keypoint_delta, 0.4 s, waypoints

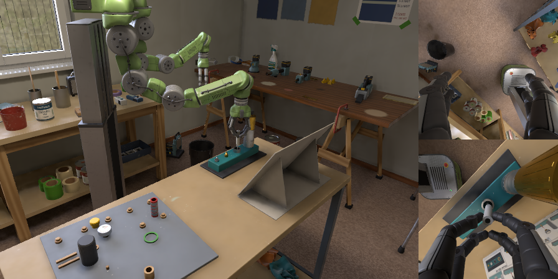R 153 599 1291, 0 100 0, 100 0 5, 12, tips 18 -14 147, 18 14 147, -18 7 143, -18 -7 144. L -28 518 1904, 0 100 0, 4 0 -100, 126, tips 18 74 147, 18 -74 147, -18 -74 147, -18 74 147. Base. Camera 751, 1 44 90, 100 -2 0

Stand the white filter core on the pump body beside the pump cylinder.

R500513500511500500488500499t500508497i501488495m500497499r500503499 L500500500500500499500500499 B500500500
